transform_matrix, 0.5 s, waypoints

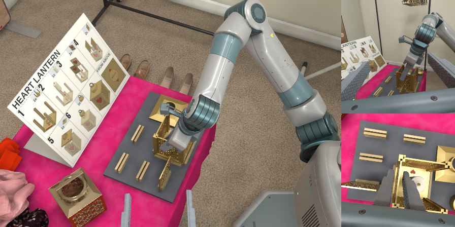R 558 -178 102, 36 -16 -92, -40 -92 0, 20. L 576 84 316, 1 -100 -7, -99 -2 10, 128. Base. Camera 556 413 1150, -1 -56 -83, -100 1 1
right matrix: 0.842 -0.399 0.364 0.558 -0.366 -0.917 -0.160 -0.178 0.397 0.002 -0.918 0.102; gripper: 0.020
left matrix: 0.104 -0.995 0.010 0.576 -0.069 -0.017 -0.997 0.084 0.992 0.103 -0.070 0.316; gripper: 0.128
base: 0.000 0.000 0.000

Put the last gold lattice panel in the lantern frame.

right matrix: 0.868 -0.325 0.375 0.559 -0.297 -0.946 -0.131 -0.174 0.397 0.002 -0.918 0.149
left matrix: 0.102 -0.995 0.010 0.576 -0.070 -0.017 -0.997 0.084 0.992 0.101 -0.071 0.316
